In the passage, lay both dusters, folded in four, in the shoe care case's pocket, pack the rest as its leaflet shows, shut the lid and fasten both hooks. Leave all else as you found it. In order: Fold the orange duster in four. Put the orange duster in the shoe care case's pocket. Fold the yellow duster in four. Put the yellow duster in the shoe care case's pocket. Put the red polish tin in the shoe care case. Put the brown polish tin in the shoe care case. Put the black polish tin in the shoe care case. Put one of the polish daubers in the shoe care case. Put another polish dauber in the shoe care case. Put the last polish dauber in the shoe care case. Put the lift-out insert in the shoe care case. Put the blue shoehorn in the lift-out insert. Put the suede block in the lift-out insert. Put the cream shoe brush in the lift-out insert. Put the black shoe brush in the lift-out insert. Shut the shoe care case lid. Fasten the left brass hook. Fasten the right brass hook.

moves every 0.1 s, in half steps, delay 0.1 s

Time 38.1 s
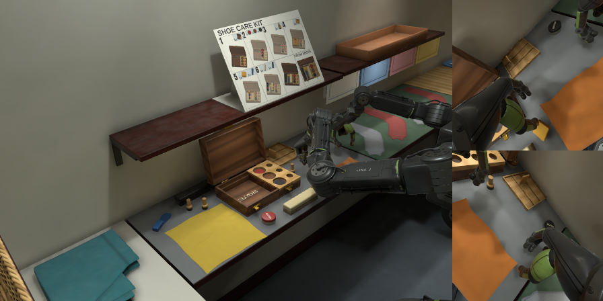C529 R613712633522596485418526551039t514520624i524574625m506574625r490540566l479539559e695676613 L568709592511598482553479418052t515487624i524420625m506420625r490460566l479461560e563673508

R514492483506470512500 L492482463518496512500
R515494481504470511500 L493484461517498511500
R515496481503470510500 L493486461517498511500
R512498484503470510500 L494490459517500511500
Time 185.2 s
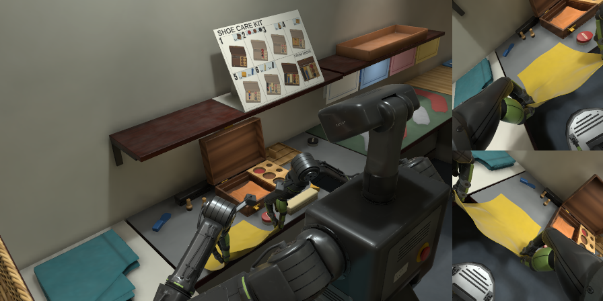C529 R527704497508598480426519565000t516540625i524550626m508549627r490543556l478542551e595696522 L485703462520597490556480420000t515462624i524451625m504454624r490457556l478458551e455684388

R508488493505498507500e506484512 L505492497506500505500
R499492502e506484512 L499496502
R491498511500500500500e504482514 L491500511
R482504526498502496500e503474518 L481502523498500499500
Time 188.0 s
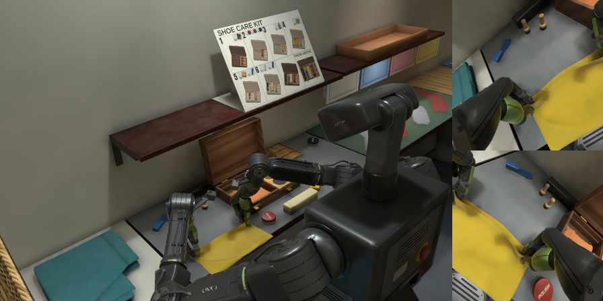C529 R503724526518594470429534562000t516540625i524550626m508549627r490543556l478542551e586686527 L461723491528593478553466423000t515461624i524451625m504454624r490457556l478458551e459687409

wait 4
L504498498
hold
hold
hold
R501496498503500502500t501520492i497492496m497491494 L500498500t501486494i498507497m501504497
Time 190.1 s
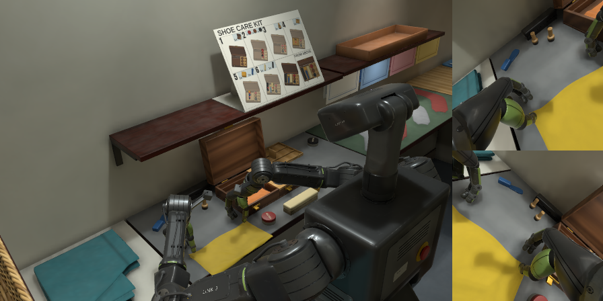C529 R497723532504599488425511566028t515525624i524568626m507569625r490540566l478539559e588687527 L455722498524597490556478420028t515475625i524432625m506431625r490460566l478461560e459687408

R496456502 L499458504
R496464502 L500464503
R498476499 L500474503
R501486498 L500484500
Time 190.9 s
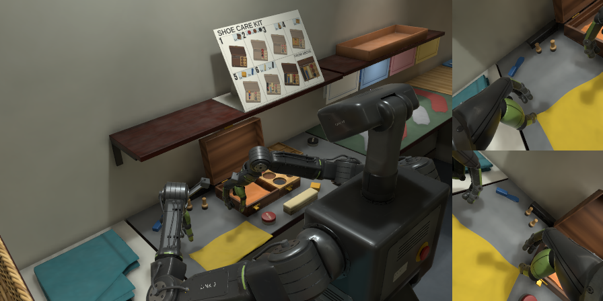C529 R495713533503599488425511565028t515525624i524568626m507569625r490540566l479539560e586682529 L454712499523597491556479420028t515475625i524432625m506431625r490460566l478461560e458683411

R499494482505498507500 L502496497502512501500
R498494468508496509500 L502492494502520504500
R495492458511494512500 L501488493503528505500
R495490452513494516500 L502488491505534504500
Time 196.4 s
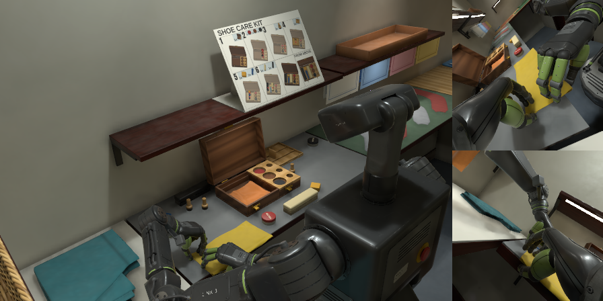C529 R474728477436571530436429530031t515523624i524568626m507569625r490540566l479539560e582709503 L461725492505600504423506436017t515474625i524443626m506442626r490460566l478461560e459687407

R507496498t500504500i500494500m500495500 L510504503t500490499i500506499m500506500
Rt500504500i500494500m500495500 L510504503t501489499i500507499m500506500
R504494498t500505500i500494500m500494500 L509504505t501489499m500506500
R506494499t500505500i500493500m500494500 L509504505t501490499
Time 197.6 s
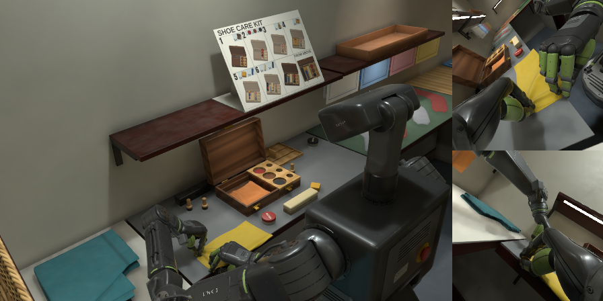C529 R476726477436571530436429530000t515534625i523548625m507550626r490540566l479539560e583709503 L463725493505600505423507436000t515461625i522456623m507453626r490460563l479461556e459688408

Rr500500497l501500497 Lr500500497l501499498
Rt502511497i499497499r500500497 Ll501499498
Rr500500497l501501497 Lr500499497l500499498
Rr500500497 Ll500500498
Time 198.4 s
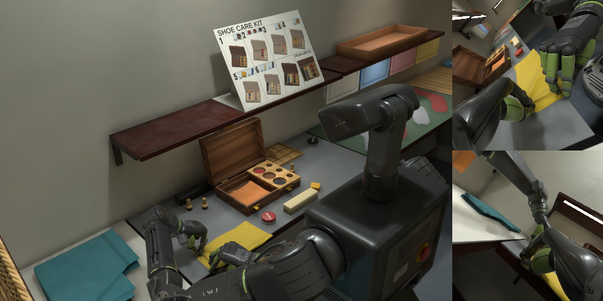C529 R476726477436571530436429530000t514536625i524547625m506550625r490540559l479540554e583709503 L463725493505600505423507436000t515461625i522455624m508453626r490459557l479459551e459688408

L500496500496500505500t501506499i504483503m501485500r500501504l501502503
Rl500501499 L500490500495500506500t501520500i502475502m502476501r500501508l501502507
Rt501510497r499502499 L501486498495500506500t500523500i501473501m500477500
Rt501511497l500501500 L500488497496500505500t500516500i499485499m500486500
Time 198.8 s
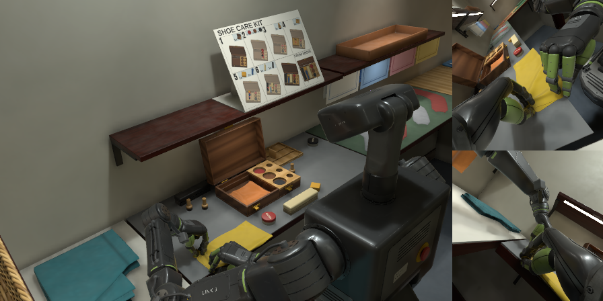C529 R476726477436571530436429530000t514536625i524547625m506550625r491541557l479541552e583709503 L463724493503600502423503436011t515466624i525440626m507439625r490460561l479461555e459687409

L497492495496500505500t500505500r500500502l500500502
L495496493496500505500m500499500
L495496493498500503500r500500501
L497496495498500503500
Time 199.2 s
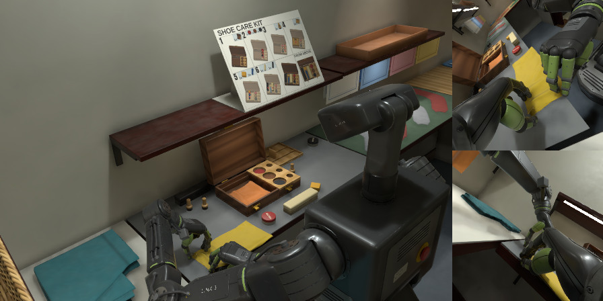C529 R476726477436571530436429530000t514536625i524547625m506550625r490543556l478542551e583709503 L462723492499600499423499436040t515481624i524426625m506425625r490460565l479461559e458685409

L497498495498500503500
L495498493498500503500
L497498495498500503500
L500500497
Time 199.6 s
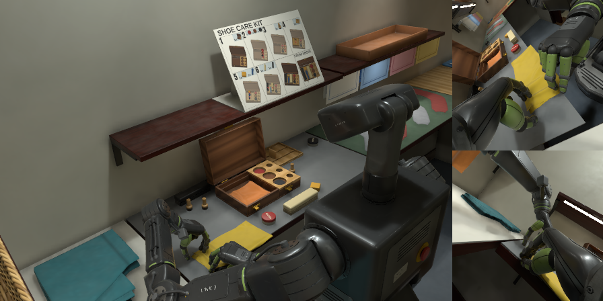C529 R476726477436571530436429530000t514536625i524547625m506550625r490543556l478542551e583709503 L460723490497600497423496436040t515481624i524426625m506426625r490460566l479461560e458685408

L501506498
L501508498
L501508498
L498504496
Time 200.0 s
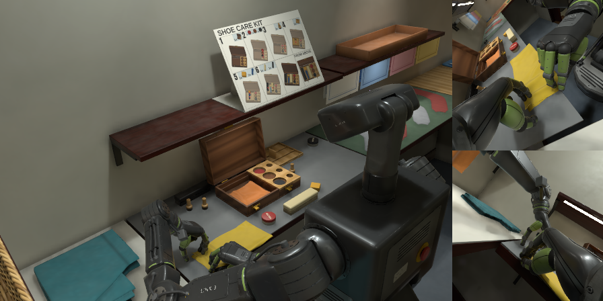C529 R476726477436571530436429530000t514536625i524547625m506550625r490543556l478542551e583709503 L460724490496600497423495436040t515481624i524426625m506426625r490460566l479461560e458685408

L493500492
L490500490
L492500491
L492500491
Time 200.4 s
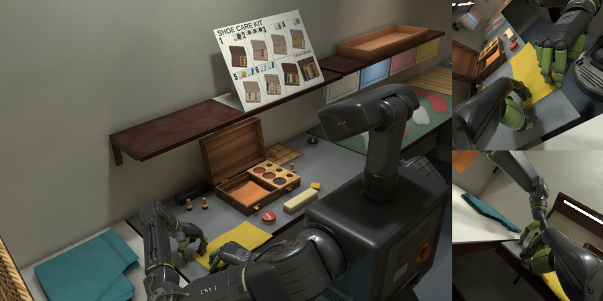C529 R476726477436571530436429530000t514536625i524547625m506550625r490543556l478542551e583709503 L458725489496600497423495436041t515481624i524426625m506424625r490460566l479461560e458685407

L492500491
L492500491m500502500
L493500492
hold
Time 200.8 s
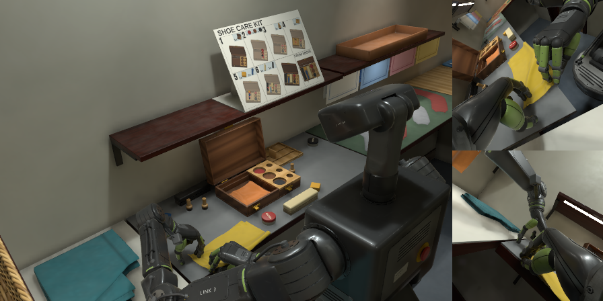C529 R476726477436571530436429530000t514536625i524547625m506550625r490543556l478542551e583709503 L456725487497600497423495436041t515481624i524425625m506425625r490460566l479461560e457685406

hold
hold
L501496498m500502501
L503490500i499501501
Rt501510497 L504484501
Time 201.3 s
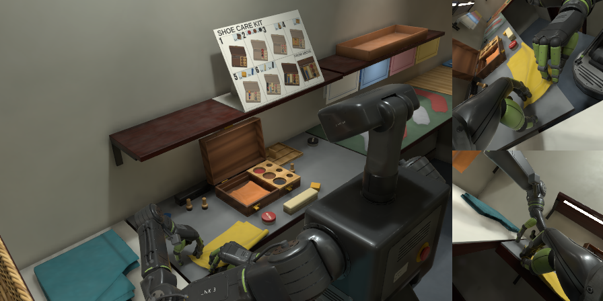C529 R476726477436571530436429530000t514536625i524547625m506550625r490543556l478542551e583709503 L456725486497600497423495436040t515481624i524425625m506426626r490460566l479461560e457685405

L508480506
Rr500500501 L520482516m500499499
Rl500499501 L536488529i501500499
Rt502511497 L547492540
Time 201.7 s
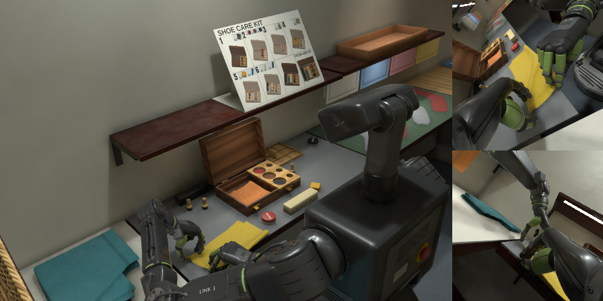C529 R476726477436571530436429530000t514536625i524547625m506550625r490543557l478542552e583709503 L458722489496600497423495436039t515481624i523426626m506426625r490460566l479461560e457684407

Rr500500499l501500500 L552494547
Rl500501499 L555496549i500499500
R503498500t501510497 L555498549
Rr500500501l500500501 L554498548
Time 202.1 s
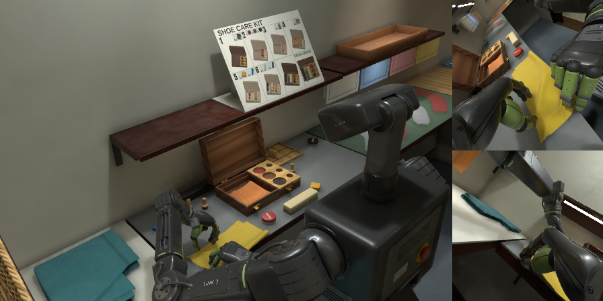C529 R476726477436571530436429530000t514537625i524548625m506550625r490543557l478542551e583709503 L469721499496600497423495436040t515481624i524426625m506426625r490460566l479461560e460685415

L554496548
Rt502511497l501500500 L557496548e519494546
Rr500500499 L555498547
L549500542
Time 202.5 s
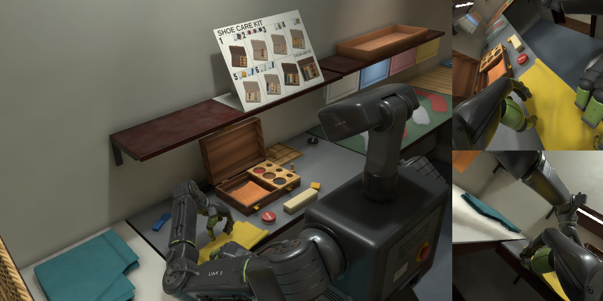C529 R476726477436571530436429530000t514537625i524548625m506550625r490542558l478542552e583709503 L481721510496600496423495436040t515481624i524426625m506426625r490460566l479461560e464685425

L541500535
Rr500501499 L528504522
L517508511
L511512506
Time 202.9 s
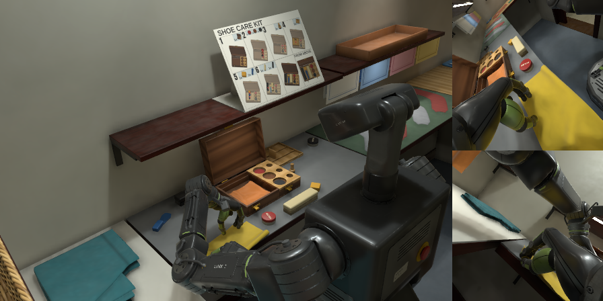C529 R476726477436571530436429530000t514537625i524548625m506550625r490543557l478542552e583709503 L488722517496600497423495436040t515481624i524426625m506426625r490460566l479461560e469685433

L509512505
L507508503
L506504502
hold
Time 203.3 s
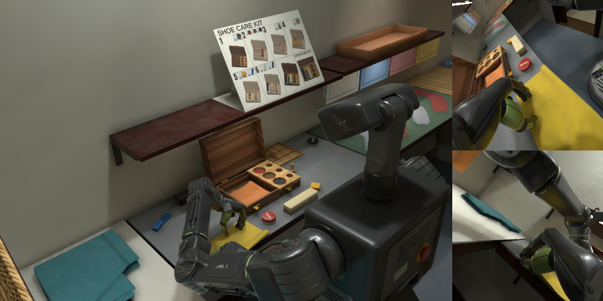C529 R476726477436571530436429530000t514537625i524548625m506550625r490543556l478542551e583709503 L490725518497600497423495436040t515481624i524426625m506426625r490460566l479461560e470686434

hold
L501498498
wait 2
L503498500
L506498499
L508500499
L510500497
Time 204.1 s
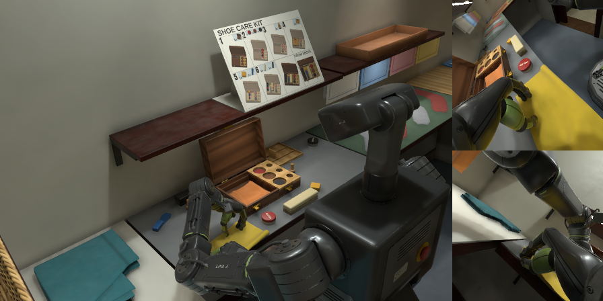C529 R476726477436571530436429530000t514537625i524548625m506550625r490543556l478542551e583709503 L490725518497600497423495436040t515481624i524426625m506426625r490460566l479461560e471686434

L511498496
L511498496
L511498496
L512498497
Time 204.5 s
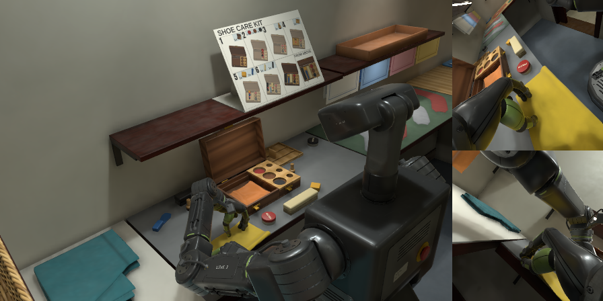C529 R476726477436571530436429530000t514537625i524548625m506550625r490543556l478542551e583709503 L492725518497600497423495436040t515481624i524426625m506426625r490460566l479461560e471687433

L512498497
L511498496
L510498497
L510498497
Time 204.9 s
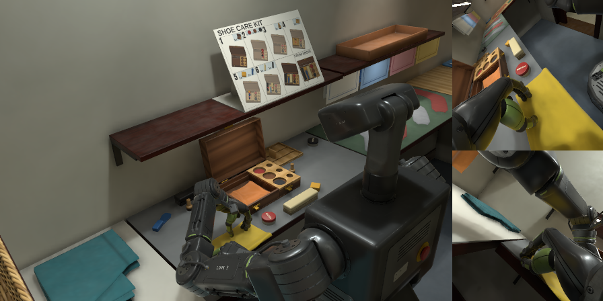C529 R476726477436571530436429530000t514537625i524548625m506550625r490543556l478542551e583709503 L494725517497600497423495436040t515481624i524426625m506426625r490460566l479461560e471687433

L511498496
L510498497
hold
hold
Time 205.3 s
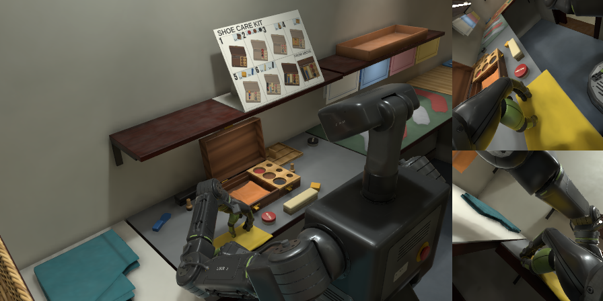C529 R476726477436571530436429530000t514537625i524548625m506550625r490543556l478542551e583709503 L496725517497600497423495436040t515481624i524426625m506426625r490460566l479461560e471688433

hold
L501494498t500497500i500501500m500501500
L500490497t500491499i499504500m500503500r500500499l500500499
L497484498t500497499i500501500m500501500r500501500l501500500
L494480495t500491498i500504499m500505499r500500498l500500498
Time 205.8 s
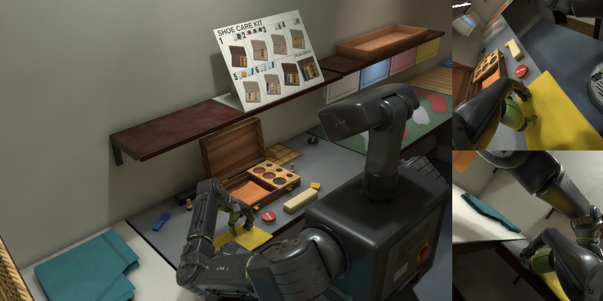C529 R476726477436571530436429530000t514537625i524548625m506550625r490543556l478542551e583709503 L496724516497600497423495436035t515477624i524427625m506427625r490460566l479461559e471687433

L481482485t500504500i500499500m500500501r500500501l500500501
L466488473m500499501l500500501
L452494464501500498500
L444496458502500497500t500502501m500499500
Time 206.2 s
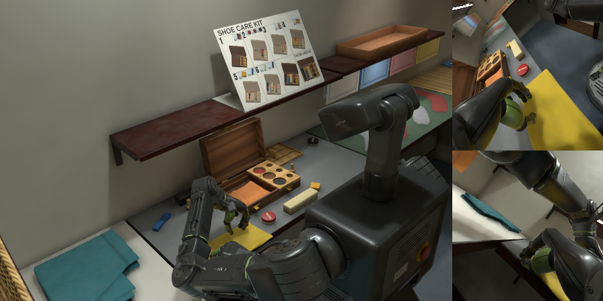C529 R476726477436571530436429530000t514537625i524548625m506550625r490543556l478542551e583709503 L492721513496600497423495436033t515476624i523428625m506429626r490460566l479461560e468686430

L442498454502500497500
L444498455502500497500
L443498457502500497500
L443498457502500497500
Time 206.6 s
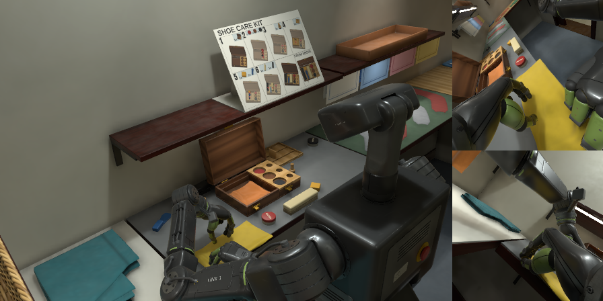C529 R476726477436571530436429530000t514537625i524548625m506550625r490543556l478542551e583709503 L479721504499600499423499436036t515478624i523427625m506428626r490460566l479461560e463687419

L444498458
L448498459501500498500
L461502469
L475506480501500498500
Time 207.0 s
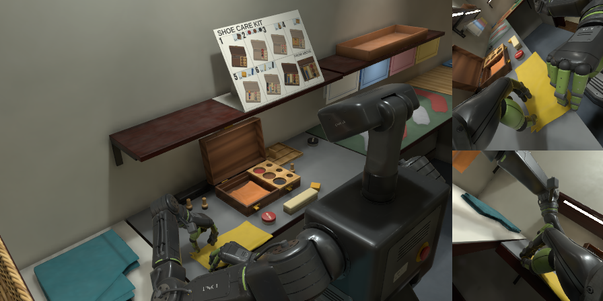C529 R476726477436571530436429530000t514537625i524548625m506550625r490543556l478542551e583709503 L466721495501600501423501436036t515478625i523427625m506428626r490460566l479461560e459686410

L487508487
L492508491
L495506493
L498504496
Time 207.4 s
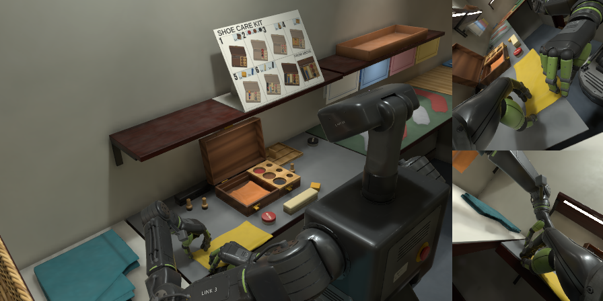C529 R476726477436571530436429530000t514537625i524548625m506550625r490543556l478542551e583709503 L462723491502600502423502436036t515478625i523427625m506428626r490460566l479461560e459687408

hold
hold
hold
L504498498e495494496
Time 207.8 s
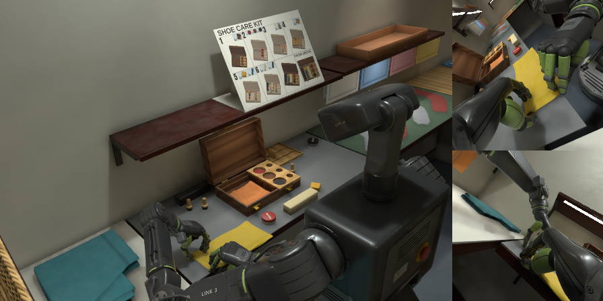C529 R476726477436571530436429530000t514537625i524548625m506550625r490543556l478542551e583709503 L461724491502600502423502436036t515478625i523427625m506428626r490460566l479461560e459687407

L507500495
L508502493
L508504493
L505504497501500498500
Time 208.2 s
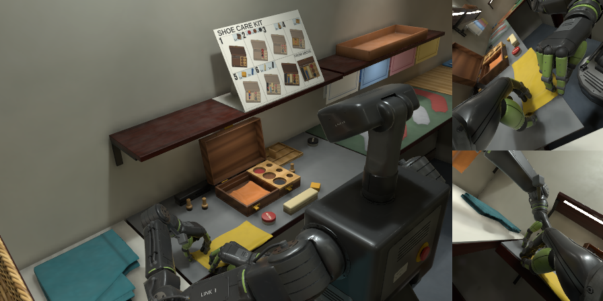C529 R476726477436571530436429530000t514537625i524548625m506550625r490543556l478542551e583709503 L462724490501600501423502436036t515478625i523427625m506428626r490460566l479461560e458686406

L504504498
L503504500
L503504500
hold
Lt500501500
Ri498495498l500500499
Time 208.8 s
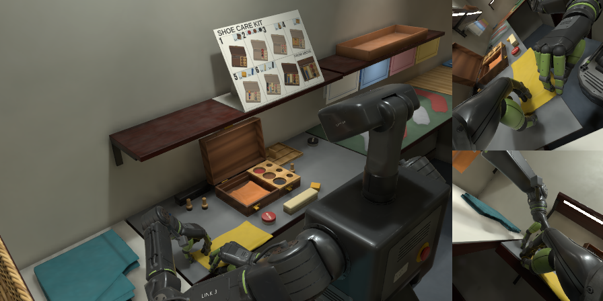C529 R476726477436571530436429530000t514537625i524548625m506550625r490543556l478542551e583709503 L462725490502600502423503436036t515478624i523427625m506428626r490460566l479461560e458687405

Rt502512496m499494497
hold
L503504500496500505500
L503504500494500508500t499501500
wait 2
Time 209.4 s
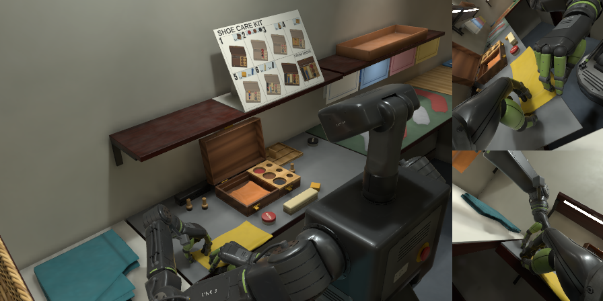C529 R476726477436571530436429530000t514537625i524548625m506550625r490543556l478542551e583709503 L462725490499600500423499436036t515479624i523427625m506428625r490460566l479461560e458687406

Rt502513496i498494498 L504504501496500502500t500495500i500504500m500505500
L506504502495500503500
Rm500493497 L507504503496500505500t500495500i500504500
Rt502514496 L506504502496500505500t500496500i500504500m500504500
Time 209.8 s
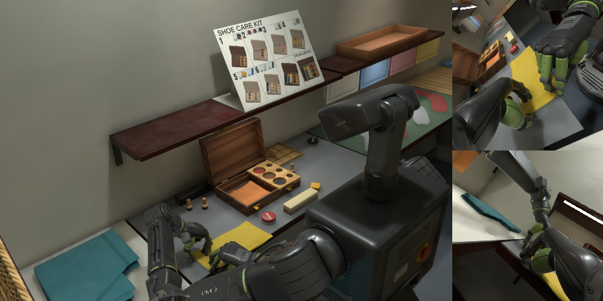C529 R476726477436571530436429530000t514537625i524547625m506550625r490543556l478542551e583709503 L463725490498600499423498436030t515476624i523430625m506431625r490460566l479461560e458686407

Rt502511497i499496499m500495498 L506504502496500505500t500496500m500504500
Ri499496498 L506504502496500505500t500496500i500503500m500504500
Rm499494497 L506504502493500505500t500496500i500503501m500504501
Ri498495498 L506504502t500496500i500503501m500504501
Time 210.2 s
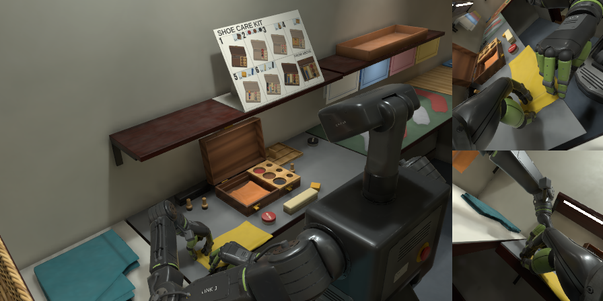C529 R476726477436571530436429530000t514537625i524548625m507550626r490543556l478542551e583709503 L464725491496600497423495436021t515471624i523435625m506436625r490460566l479461560e458686408

Rt501512496 L507504503496500505500t500496500i500503500m500504500
L507506503495500506500t500496500i500505500m500505500
L506506502t500495500m500505500
L506504502496500505500t500495500i501503501m500504501
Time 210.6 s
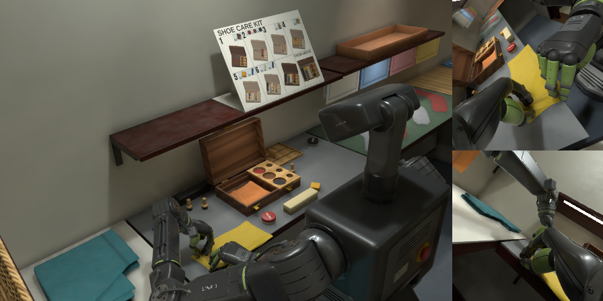C529 R476726477436571530436429530000t514537625i524548625m507550626r490543556l478542551e583709503 L465725492493600494423491437010t515466624i523441625m506441625r490460566l479461560e459685410

L506504502496500505500t500495500i501504500m500504500
Rt502513496 L506504502496500505500t500495500i500504500m500505500
Lt500495500i500504500m500505500
Rt501511496 L504504498498500503500t500493499i500504500m500505500
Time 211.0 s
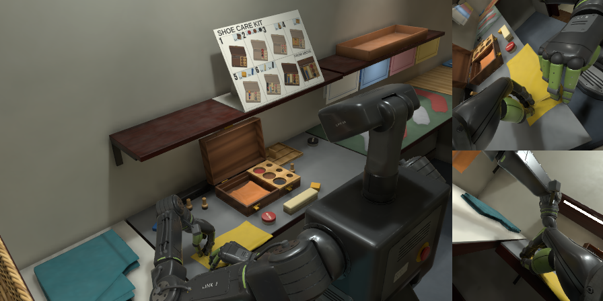C529 R476726477436571530436429530000t515537625i524548625m507550626r490543556l478542551e583709503 L466725493490599492424488437000t515462625i524446625m506447625r490460566l479461560e459685412

Lt500492499i500504500m500505500
Lt500496499i500505500m500501500
Lt500492497i499502499m500503498
Lt500483495i498505498m499507497r500500498l500500498
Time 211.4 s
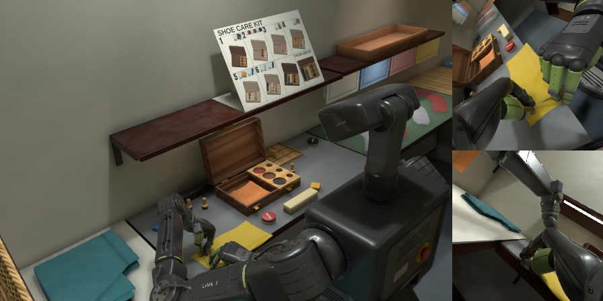C529 R476726477436571530436429530000t514536625i524547625m507549626r490543556l478542551e583709503 L467725493489599492424487437000t516462626i524450626m507450626r490460566l479461560e459685412

Rt502512496 Lt501476492i498507497m499510495r500500497l501500497
Lt502474491i498507497m498511495r500500497
Rt502513496 Li498507497r500500497l501499497
Ri498495498 Lm499512494r500500497
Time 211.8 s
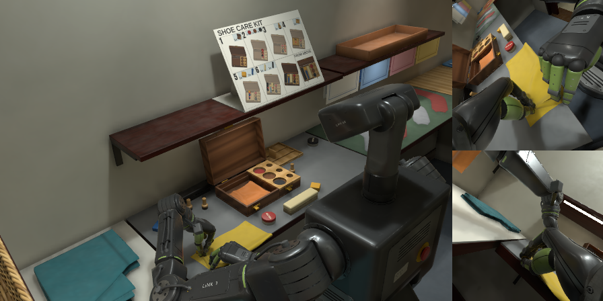C529 R476726477436571530436429530000t514536625i524547625m507549626r490543556l478542551e583709503 L467725493489599492424486437000t515461626i522456623m506450626r490460564l479461557e459685412

Lt503475491r500500497l500500498
Rt502514496 Lm502510495r500500497l500500498
Ri498494498m498494497 Ll500500498
Rm498493497 Lt503478492i499501499m502508495
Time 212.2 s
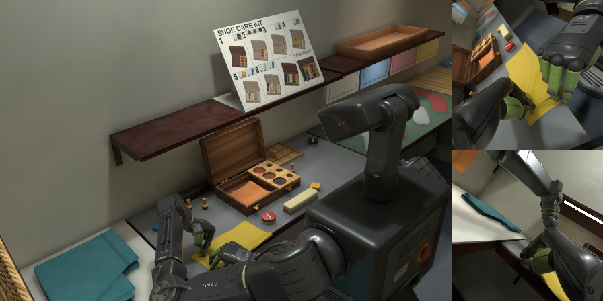C529 R476726477436571530436429530000t514536625i524548625m507549626r490543556l478542551e583709503 L466725493489599491424486437000t514461626i522456623m503451626r490460560l479460554e459685412

Rt502515495 L500502500t502495497i502489503m503496499r500500502l501500502
L500498500501500498500t501518499i504471504m502477500r500499505l500500503
Rm500493496 L501494498502500497500t500525499i502466502m501474500l500501503
Rt502512496i499496498m500495497 L500492497502500497500t500527499i501470499m501477500r500500504
